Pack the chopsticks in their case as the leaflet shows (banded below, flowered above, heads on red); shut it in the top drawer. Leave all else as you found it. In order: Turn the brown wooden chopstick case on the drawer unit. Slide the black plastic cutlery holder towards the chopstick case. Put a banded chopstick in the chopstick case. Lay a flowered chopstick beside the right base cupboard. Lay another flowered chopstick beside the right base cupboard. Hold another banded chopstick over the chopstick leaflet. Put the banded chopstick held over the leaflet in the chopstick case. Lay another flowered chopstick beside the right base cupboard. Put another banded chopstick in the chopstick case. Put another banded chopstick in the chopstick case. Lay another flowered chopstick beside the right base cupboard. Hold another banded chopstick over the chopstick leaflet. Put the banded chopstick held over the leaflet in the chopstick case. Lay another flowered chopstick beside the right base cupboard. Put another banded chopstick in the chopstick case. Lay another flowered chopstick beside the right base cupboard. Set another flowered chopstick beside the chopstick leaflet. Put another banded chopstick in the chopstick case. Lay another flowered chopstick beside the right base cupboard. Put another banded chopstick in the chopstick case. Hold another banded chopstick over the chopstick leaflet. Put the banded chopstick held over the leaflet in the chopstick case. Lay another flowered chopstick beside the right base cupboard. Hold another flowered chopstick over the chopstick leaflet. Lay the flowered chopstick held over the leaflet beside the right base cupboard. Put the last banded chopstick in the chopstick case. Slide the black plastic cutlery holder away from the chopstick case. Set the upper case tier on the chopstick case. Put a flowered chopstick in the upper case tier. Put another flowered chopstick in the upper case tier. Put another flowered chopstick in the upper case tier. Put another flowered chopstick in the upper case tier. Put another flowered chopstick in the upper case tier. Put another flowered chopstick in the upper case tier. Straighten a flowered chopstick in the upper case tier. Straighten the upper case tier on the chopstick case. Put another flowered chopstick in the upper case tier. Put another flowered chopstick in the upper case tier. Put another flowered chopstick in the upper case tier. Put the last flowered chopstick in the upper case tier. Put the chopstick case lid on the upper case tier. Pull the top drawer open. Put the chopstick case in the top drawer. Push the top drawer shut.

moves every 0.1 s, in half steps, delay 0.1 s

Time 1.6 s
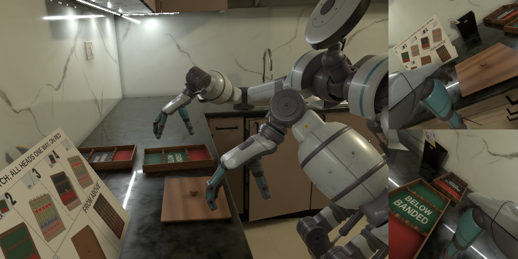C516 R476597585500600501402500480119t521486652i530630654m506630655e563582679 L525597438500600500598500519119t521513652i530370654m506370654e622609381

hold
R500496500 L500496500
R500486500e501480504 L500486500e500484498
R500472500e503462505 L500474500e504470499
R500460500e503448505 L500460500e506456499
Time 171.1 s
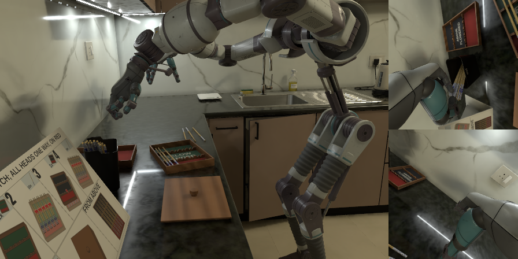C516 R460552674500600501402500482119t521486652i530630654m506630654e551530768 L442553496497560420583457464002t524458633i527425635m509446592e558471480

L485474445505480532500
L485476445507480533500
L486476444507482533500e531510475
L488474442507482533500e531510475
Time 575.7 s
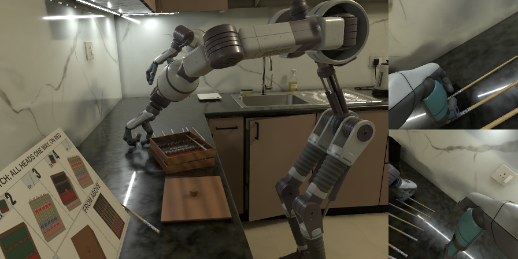C516 R460553674500600501402500482119t521486652i530630654m506630654e551530768 L434615599500600500597500522006t524461633i526423636m509446593e524508523

hold
hold
Lt500496500i500502501
Lt500494500i500504501
L502506501
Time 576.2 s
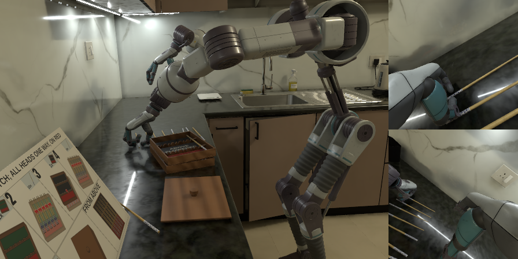C516 R460553674500600501402500482119t521486652i530630654m506630654e551530768 L433615599500600500597500523004t524459633i527424635m509446593e524509523

Lt500496500i500504501
Lt500497500i500504501
Li500504501
Lt500497500i500504501
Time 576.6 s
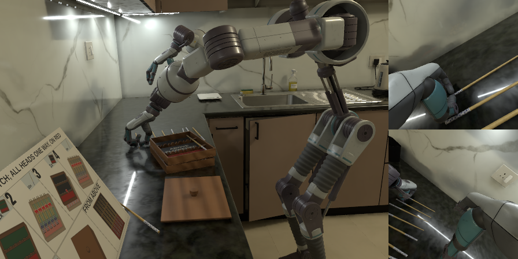C516 R460553674500600501402500482119t521486652i530630654m506630654e551530768 L433615599500600500597500523000t524454633i527429635m509446593e524509523

Lt500496500i500504501
Lt500499500i500500501
Lt500499499i500501499m500500499
Lt501498498i501503498m500500496
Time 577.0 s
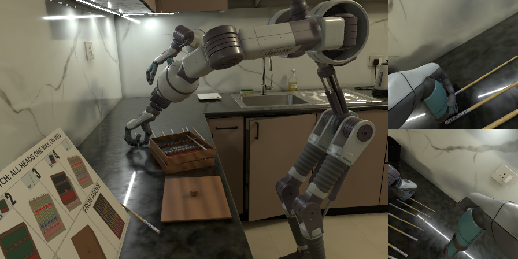C516 R460553674500600501402500482119t521486652i530630654m506630654e551530768 L433615599500600500597500523000t524452634i527431636m509446593e524508523

hold
Lt501497498m500500496
Lm500500496
Lm500500496
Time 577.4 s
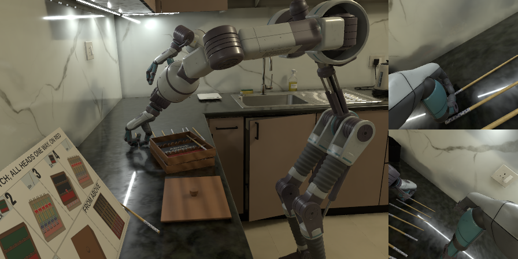C516 R460553674500600501402500482119t521486652i530630654m506630654e551530768 L433615599500600500597500523000t524452633i528431635m509446588e524509523

Lm500500496
hold
L502502501m500500496
L502494501
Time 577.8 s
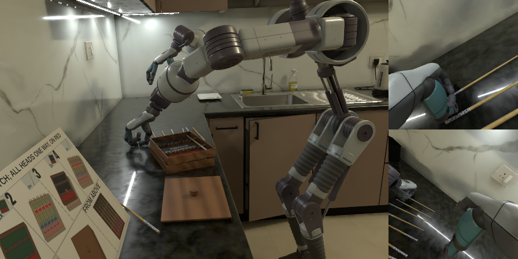C516 R460553674500600501402500482119t521486652i530630654m506630654e551530768 L433615599500600500597500523000t524452633i528431635m509446584e524509523

L500484500
L501474498504500500500
L502464497511500502500e509480475
L500456496517500504500e515480462
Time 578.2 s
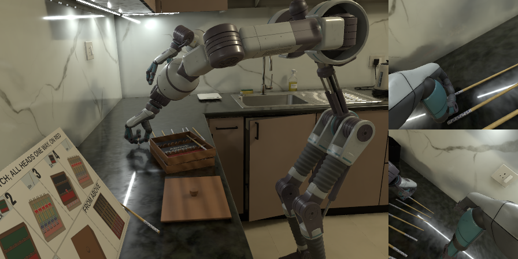C516 R460553674500600501402500482119t521486652i530630654m506630654e551530768 L434611599500600502597500523000t524452633i528431635m509446581e524507521

L504448493521498504500e522480452
L514450485519498503500e527482444
L528448475516498501500e532476440
L544450462510496495500e535470435
